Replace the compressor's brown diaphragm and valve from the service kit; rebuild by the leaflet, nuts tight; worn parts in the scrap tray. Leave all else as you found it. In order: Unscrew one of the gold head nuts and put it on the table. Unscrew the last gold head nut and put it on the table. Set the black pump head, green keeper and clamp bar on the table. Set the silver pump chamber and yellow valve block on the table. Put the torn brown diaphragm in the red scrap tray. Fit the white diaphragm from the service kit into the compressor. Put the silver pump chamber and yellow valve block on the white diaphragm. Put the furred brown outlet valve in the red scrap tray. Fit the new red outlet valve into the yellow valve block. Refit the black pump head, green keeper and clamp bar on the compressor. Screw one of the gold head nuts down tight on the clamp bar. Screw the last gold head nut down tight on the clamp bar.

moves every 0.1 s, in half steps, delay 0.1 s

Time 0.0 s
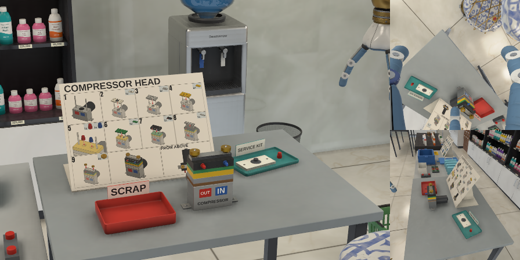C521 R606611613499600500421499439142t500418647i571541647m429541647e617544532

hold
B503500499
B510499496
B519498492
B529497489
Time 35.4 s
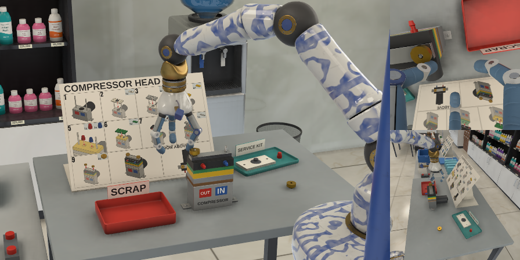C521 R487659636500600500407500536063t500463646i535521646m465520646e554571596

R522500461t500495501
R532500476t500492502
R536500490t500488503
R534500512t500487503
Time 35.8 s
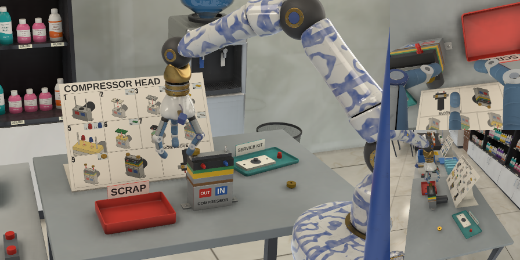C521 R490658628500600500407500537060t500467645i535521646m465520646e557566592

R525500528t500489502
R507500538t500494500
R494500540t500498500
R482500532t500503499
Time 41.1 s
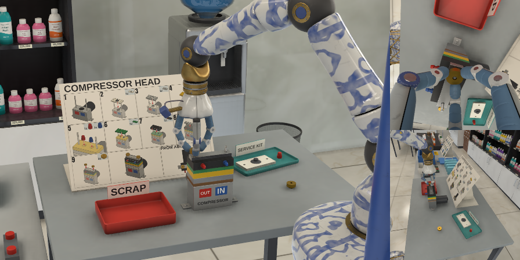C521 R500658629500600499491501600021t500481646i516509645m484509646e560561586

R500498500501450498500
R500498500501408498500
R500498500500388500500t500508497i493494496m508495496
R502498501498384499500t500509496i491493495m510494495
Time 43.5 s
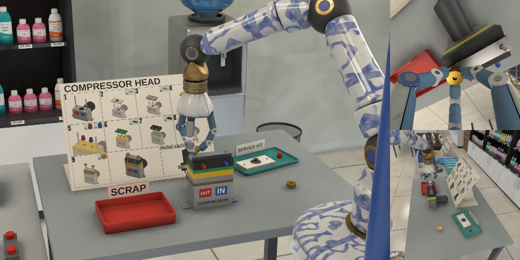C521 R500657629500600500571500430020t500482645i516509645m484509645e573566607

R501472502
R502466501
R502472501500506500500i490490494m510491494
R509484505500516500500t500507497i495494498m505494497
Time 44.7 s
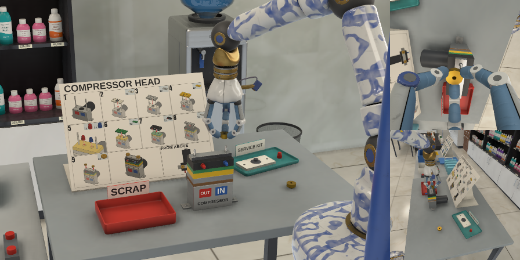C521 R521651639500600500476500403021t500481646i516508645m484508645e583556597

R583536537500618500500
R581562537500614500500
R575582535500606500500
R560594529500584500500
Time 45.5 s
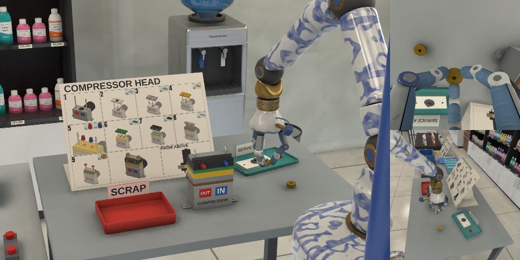C521 R548678652500600499400500501021t500481646i516508645m484508645e584561604

R498570499
R499548498
R501528498
R500512500
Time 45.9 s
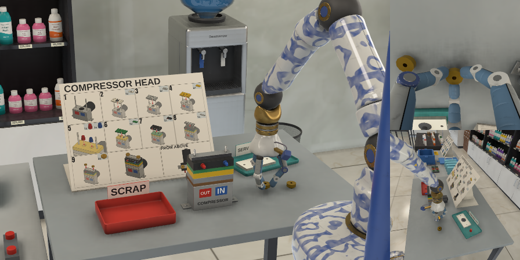C521 R548693652501600500400501503021t500481646i516508645m484508645e580568611

Rt500509496i496495497m505495497
Ri494494497m507494497
Rt500511495i492493496m508493496
R500500500t500512494i490491494m510492494
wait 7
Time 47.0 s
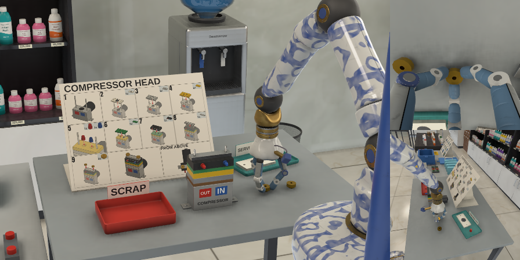C521 R549695652500600500400500502023t500479646i517509646m483508646e580568612

Ri491492495m509492495
Rt500506498i496496498m504496498
R500502500t500499500i500500501m500500501
Ri501500500m499500500
Rt500498500i502501500m499501500
Rm498501499
R500498500t500497500i503502500m497502500
R500486500t500490500i509505500m491506500
R500468500t500485500i514509501m486509501
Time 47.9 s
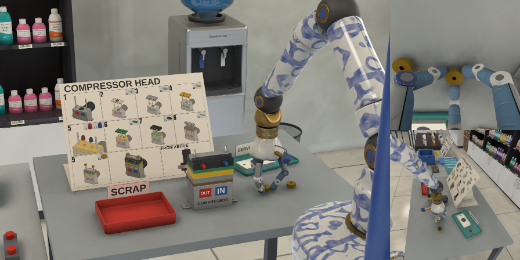C521 R548694652501600500400501502031t500475646i520511645m480511645e580568611

R501438498t500481501i517511501m483511501
R501414498t500481501i518511501m482511501
R501402498t500481501i518511501m482511501
R498398499498504499500t500485500i514509500m485509500
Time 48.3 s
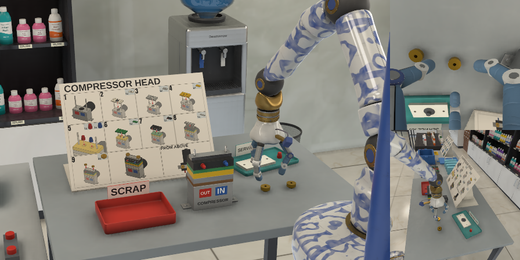C521 R549678652500600501400500502078t500452647i540523647m460523647e584560603

R485396493498516499500
R466396488500530500500
R437396475500556500500i502501500
R411400463499580502500
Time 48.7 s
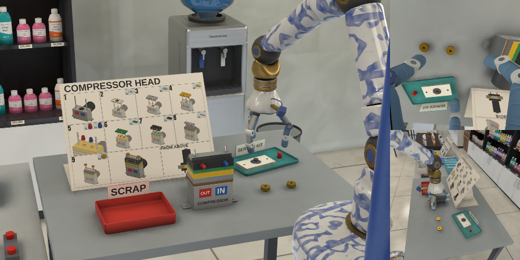C521 R544659650500600501402500518097t500443647i548528647m451528646e586555595

R394414456499596502500
R390432455499602502500
R392462457499598502500
R401488460499588502500
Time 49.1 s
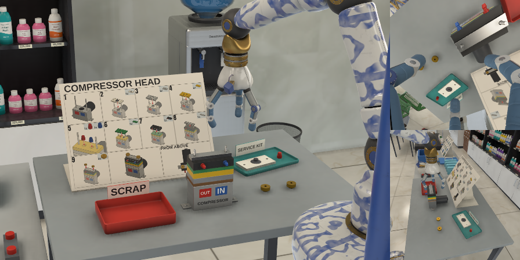C521 R523643641500600500435500576098t500443647i549529647m451529646e579553587

R429510472499564502500
R457530483499538502500
R481556492499518502500
R492574498
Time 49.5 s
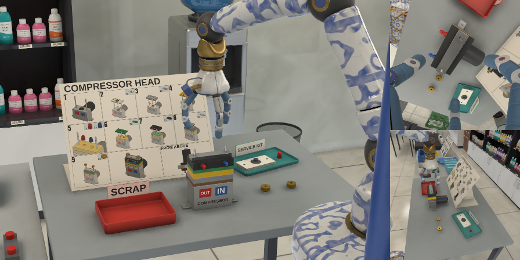C521 R510646636500600500470500596098t500443647i549529647m451529646e570556588

R500566500
R502544501
R502522501
hold
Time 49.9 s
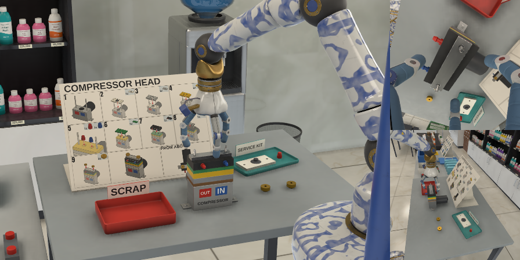C521 R509659636500600500471500596098t500443647i549529647m451529646e567559591

hold
hold
R501508498
R501522498500498500500
R501538498
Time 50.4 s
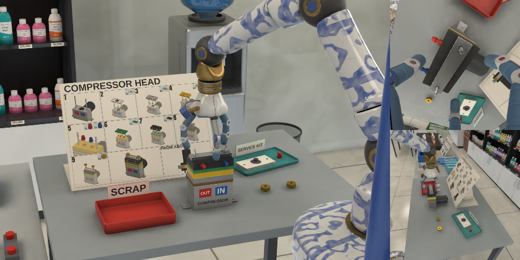C521 R509661636500600500471500596098t500443647i549529647m451529646e566560591

R500548500
R500540500
R500526500
R500512500
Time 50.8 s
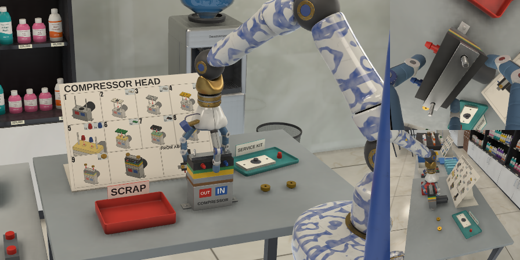C521 R509668636500600500470500596098t500443647i549529647m451529646e564562593

hold
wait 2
Rt500506500i496497500m505497500
Rt500512500i491494500m510494500
Rt500512500i490494500m511494500
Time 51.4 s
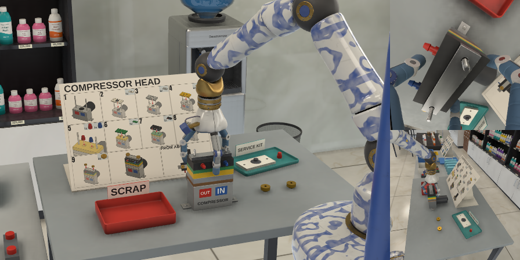C521 R509669636500600500470500596094t500446647i548528647m452528646e564562594

Rt500509500i490494500m511494500
R500500500t500498500i490494500m510494500
R500500500t500501500i498499500m502499500
Rt500507499i494497499m505496499
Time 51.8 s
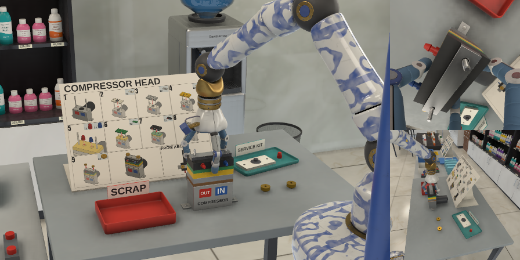C521 R509669636500600500470500596074t500453647i538522647m463522647e564562594

Rt500514498i491494498m508494498
Ri489492497m510492497
Rt500515497i488490497m512490497
R500490500t500515497i490490497
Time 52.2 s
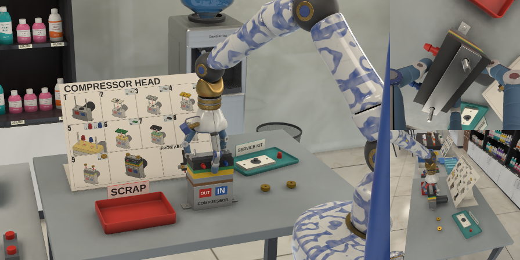C521 R509669635500600500470500596068t500454647i534522646m466522646e564562594

R500476500i492490497
R500452500m508490497
R502424501
R502406499i494489498m507489498
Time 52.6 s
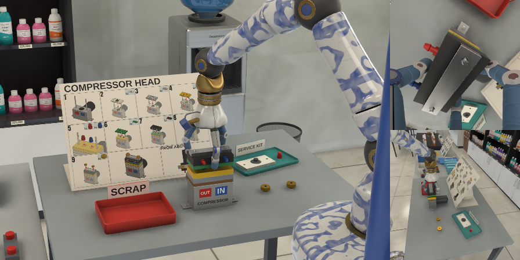C521 R509665636500600500470500596066t500454647i532521646m468521646e565561592

R502406499
R510428503
R522458511m505489498
R548480523
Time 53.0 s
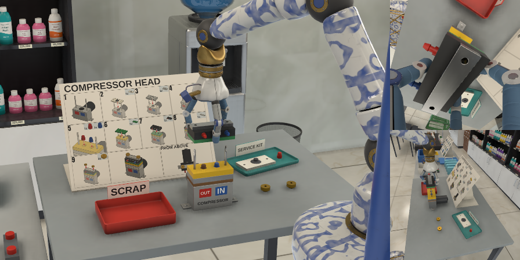C521 R510647636499600500470500595065t500454647i533520646m469521646e570556588

R575492535
R597506546i495489498m504489498
R606524551
R610550550
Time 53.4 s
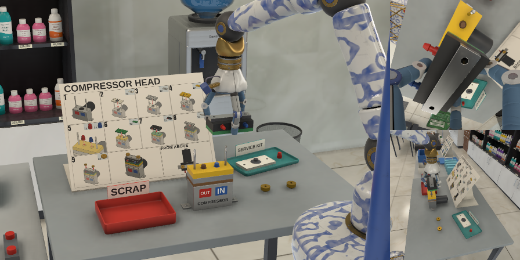C521 R524646642499600500470500595065t500454647i532520646m469520646e577554587

R610574550i496489498m504489498
R603592547
R593598545
R571600534
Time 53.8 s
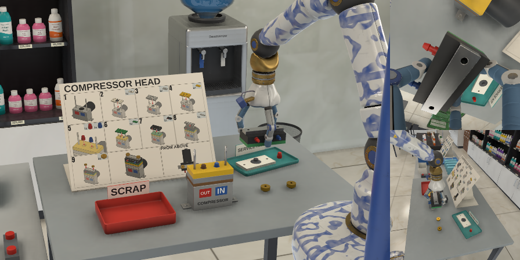C521 R546661653499600500470500596065t500453647i532520646m468520646e582555593

R544600520
R521596508
R506584502
R500564500
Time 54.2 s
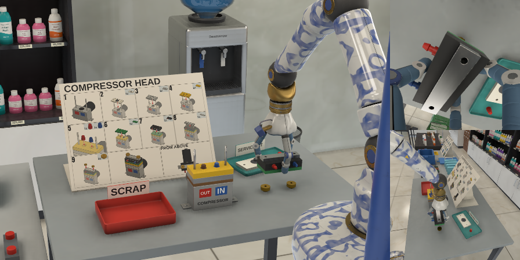C521 R557682658500600500471500596065t500453647i532520646m468520646e581562605

R499542498
R499520498
hold
hold
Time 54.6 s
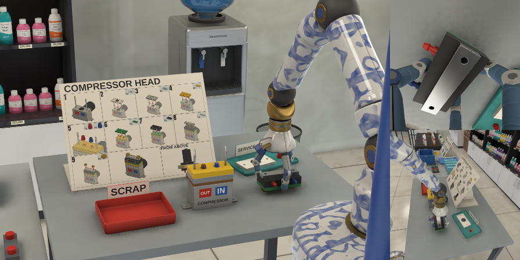C521 R557692658500600500471500596065t500453647i532520646m468520646e579567610

hold
R498502499t500514498i496494499m505494498
Rt500504502i505499502m496499502
Rt500487504i518507504m482506504
Rt500472502i534517502m466517502
Rt500469499i534519499m465519499
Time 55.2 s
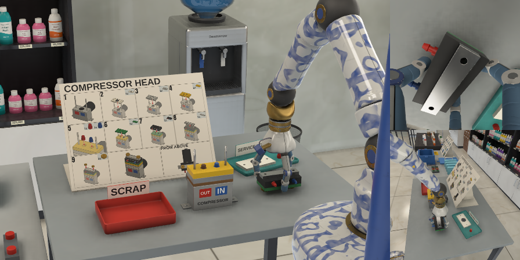C521 R557692658500600500471500596082t500447650i542523649m459523649e579567610

Ri523515496
Rt500489497
Rt500495498m496503498
Rt500496498
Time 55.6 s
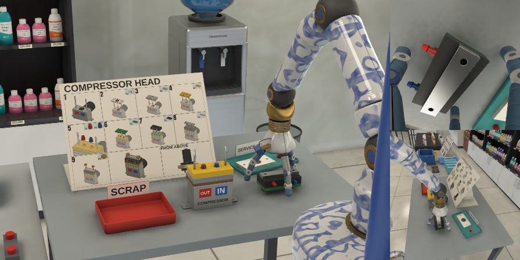C521 R557693658500600500471500596142t500420647i570540647m430540647e579567610

Rt500498499
R500492500t500509500i496498500m503498500
R502480501t500514500i491495500m509495500
R502458501i490494500m510494500
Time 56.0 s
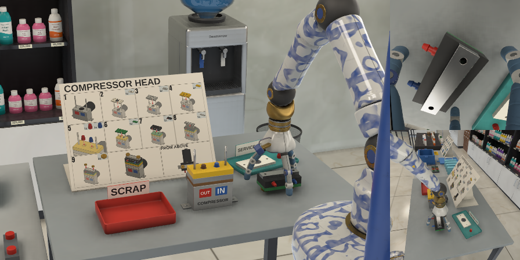C521 R557691658500600500471500596142t500422647i568540647m431540647e579567610

R500432500t500509500i491494500m510495500
R498410499t500506500i491494500m509495500
R493400496t500505500i490494500m510494500
R478396489t500504500i491495500m509495500
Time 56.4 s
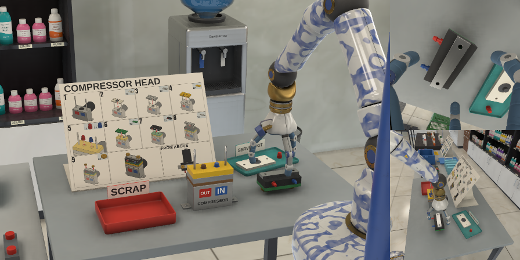C521 R557676658499600501471499596115t500435647i556532647m443533647e582561603

R452396477t500505500i496498500m503498500
R427396466t500505500i500501500
R405400455t500500501i495497500m505497500
R393410451t500498500i499500500m500500499
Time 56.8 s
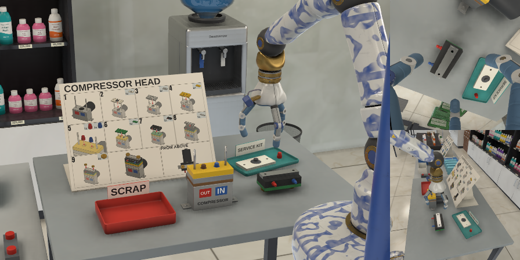C521 R543652651499600501471499596102t500440647i550529647m449529647e582553589

R388432448t500503500i499499500m502499500
R388456450t500505500i496498500m504498500
R392480451500500500500t500502500i501500500m500500501
R404498457t500502500i498499500m502498500
